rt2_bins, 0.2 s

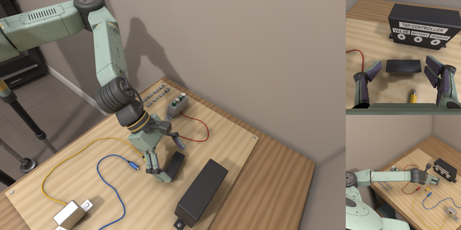R 794 -253 35, 60 -35 -72, -50 -87 0, 102. Base. Camera 733 -494 530, 11 64 -76, 99 -6 9

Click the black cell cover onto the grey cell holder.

0 130 127 123 128 128 128 55 128 128 128
